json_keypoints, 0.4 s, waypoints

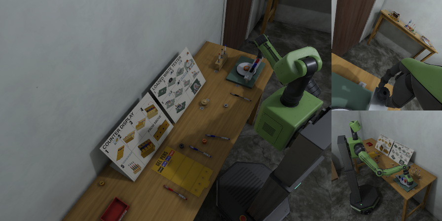R 549 -554 97, 0 0 -100, 23 -97 0, 4, tips 1 32 124, 30 57 125, 7 45 69, -10 41 61. Base. Camera -174 675 1294, 53 -29 -80, -60 -79 -11
{"arm": {"points": [549.0, -554.6, 216.7, 546.1, -542.7, 96.8, 551.5, -565.7, 96.7], "thumb": [1.3, 32.5, 124.2], "index": [29.9, 57.1, 125.4], "middle": [6.6, 45.0, 69.4], "ring": [-10.0, 41.4, 61.2]}, "base": [0.0, 0.0, 0.000]}

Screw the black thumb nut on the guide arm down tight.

{"arm": {"points": [548.9, -554.3, 217.1, 546.3, -544.2, 97.1, 550.9, -563.7, 97.0], "thumb": [12.8, 39.3, 123.2], "index": [22.7, 48.1, 121.4], "middle": [6.6, 44.9, 69.4], "ring": [-10.1, 41.3, 61.3]}, "base": [-0.1, 0.0, 0.000]}
